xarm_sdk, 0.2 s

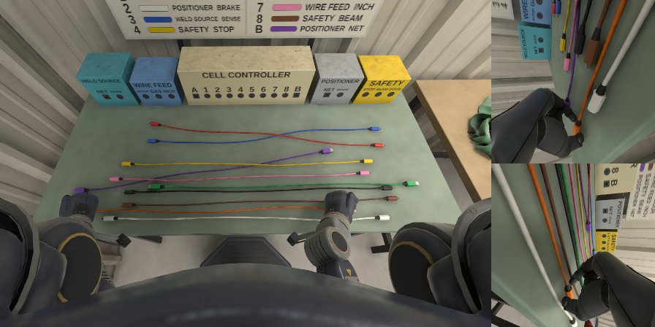R 244 -299 14, 1 -71 -71, 100 1 0, 11, tips 15 28 125, 16 66 126, 7 44 66, -10 42 59, -22 40 53. L 236 488 15, -1 70 -71, -100 -1 0, 11, tips 15 -29 124, 15 -66 126, 6 -44 66, -10 -41 59, -22 -40 53. Base. Head 0 63. Camera 93 0 621, 45 0 -89, 0 -100 0
right.set_servo_cartesian([244.1, -299.1, 14.3, 179.8, 45.1, 90.7])
right.set_gripper_position(101)
right.move_thumb(15.2, 28.5, 124.6)
right.move_index(15.7, 65.7, 125.8)
right.move_middle(6.6, 44.0, 66.0)
right.move_ring(-10.2, 42.2, 58.5)
right.move_little(-21.9, 40.4, 52.9)
left.set_servo_cartesian([235.8, 487.5, 14.8, -179.8, 44.8, -89.2])
left.set_gripper_position(98)
left.move_thumb(14.5, -28.8, 124.2)
left.move_index(15.3, -65.8, 125.6)
left.move_middle(6.4, -43.9, 65.8)
left.move_ring(-10.3, -41.5, 58.6)
left.move_little(-21.6, -40.1, 53.4)
base.move(0.0, 0.0, 0.0)
head.move(-0.1, 63.1)

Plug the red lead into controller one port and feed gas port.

right.set_servo_cartesian([244.2, -299.2, 14.3, 179.9, 45.1, 90.7])
right.set_gripper_position(104)
right.move_thumb(15.2, 28.6, 124.6)
right.move_index(14.6, 65.5, 125.6)
right.move_middle(6.6, 43.7, 71.5)
right.move_ring(-10.2, 41.2, 62.5)
right.move_little(-21.9, 39.4, 55.9)
left.set_servo_cartesian([235.7, 487.5, 14.8, -179.9, 44.8, -89.2])
left.set_gripper_position(100)
left.move_thumb(14.6, -28.0, 124.2)
left.move_index(15.3, -66.0, 125.6)
left.move_middle(6.4, -43.6, 71.4)
left.move_ring(-10.4, -40.7, 63.4)
left.move_little(-21.6, -39.1, 58.4)
base.move(-0.2, 0.0, 0.0)
